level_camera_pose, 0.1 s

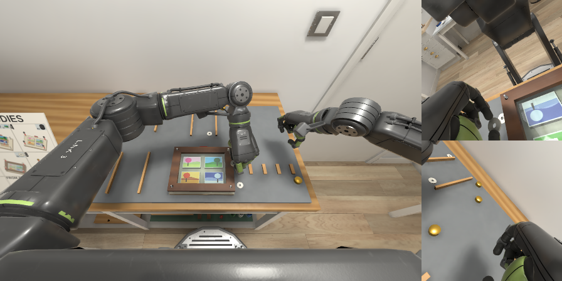R 253 441 330, 0 100 -1, -29 1 96, 19, tips 16 23 107, 17 71 107, 6 43 74, -10 40 66, -21 39 60. L 79 473 248, 0 100 0, -22 0 98, 7, tips 17 -30 107, 18 -61 108, 6 -44 66, -10 -40 59, -21 -40 53. Base. Head 0 54. Camera 570, 0 81 59, 100 0 0
R563610332500600499471501596019t500500500i500500500m500500500r500500500l500500500 L520618312500600500478500598007t500500500i500500500m500500500r500500500l500500500 B500500500 E500500

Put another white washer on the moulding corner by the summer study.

R555613326500600499482501598019i500500501 L511610309500600499463501593000t500498498i501505498m500500499r500499499l500500499 E501500
